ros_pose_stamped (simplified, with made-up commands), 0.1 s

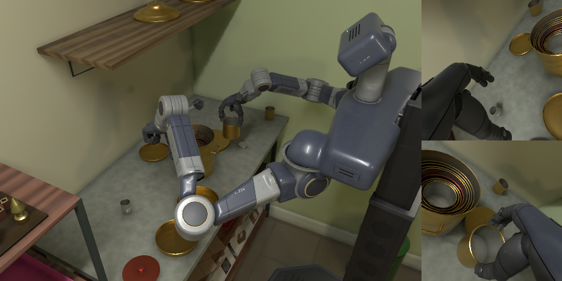R 534 -108 206, 0 0 -100, 100 1 0, 65, tips 15 7 125, 24 87 126, 6 86 125, -10 43 56, -22 42 51. L 539 265 289, 0 0 -100, -97 25 0, 87, tips 15 4 125, 24 -98 126, 6 -98 125, -10 -40 66, -21 -39 60. Base. Camera -154 879 970, 51 -63 -58, -78 -62 -1
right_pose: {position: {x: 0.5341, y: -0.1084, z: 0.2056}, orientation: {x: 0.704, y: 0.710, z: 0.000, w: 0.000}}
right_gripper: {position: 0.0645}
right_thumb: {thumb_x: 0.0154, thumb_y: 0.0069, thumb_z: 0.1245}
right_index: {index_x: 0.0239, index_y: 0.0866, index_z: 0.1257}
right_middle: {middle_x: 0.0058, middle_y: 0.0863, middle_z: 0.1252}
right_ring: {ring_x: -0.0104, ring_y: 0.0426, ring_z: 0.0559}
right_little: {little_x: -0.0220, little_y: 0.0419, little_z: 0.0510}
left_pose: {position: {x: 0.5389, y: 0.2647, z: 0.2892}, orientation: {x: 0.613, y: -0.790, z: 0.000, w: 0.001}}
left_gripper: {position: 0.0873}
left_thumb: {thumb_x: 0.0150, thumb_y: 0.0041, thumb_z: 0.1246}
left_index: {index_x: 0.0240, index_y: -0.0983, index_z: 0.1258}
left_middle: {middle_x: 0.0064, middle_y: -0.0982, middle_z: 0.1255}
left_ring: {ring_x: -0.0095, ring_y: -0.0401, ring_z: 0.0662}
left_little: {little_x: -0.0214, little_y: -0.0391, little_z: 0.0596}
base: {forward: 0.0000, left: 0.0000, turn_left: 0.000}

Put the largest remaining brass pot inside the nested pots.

right_pose: {position: {x: 0.5444, y: -0.0946, z: 0.2472}, orientation: {x: 0.674, y: 0.739, z: 0.000, w: 0.000}}
right_gripper: {position: 0.0494}
right_thumb: {thumb_x: 0.0174, thumb_y: 0.0384, thumb_z: 0.1195}
right_index: {index_x: 0.0227, index_y: 0.0720, index_z: 0.1247}
right_middle: {middle_x: 0.0058, middle_y: 0.0712, middle_z: 0.1222}
right_ring: {ring_x: -0.0102, ring_y: 0.0422, ring_z: 0.0560}
right_little: {little_x: -0.0216, little_y: 0.0417, little_z: 0.0511}
left_pose: {position: {x: 0.5388, y: 0.2649, z: 0.2890}, orientation: {x: 0.613, y: -0.790, z: 0.000, w: 0.002}}
left_gripper: {position: 0.0875}
left_thumb: {thumb_x: 0.0151, thumb_y: 0.0050, thumb_z: 0.1250}
left_index: {index_x: 0.0241, index_y: -0.0983, index_z: 0.1258}
left_middle: {middle_x: 0.0063, middle_y: -0.0984, middle_z: 0.1255}
left_ring: {ring_x: -0.0096, ring_y: -0.0404, ring_z: 0.0656}
left_little: {little_x: -0.0212, little_y: -0.0392, little_z: 0.0599}
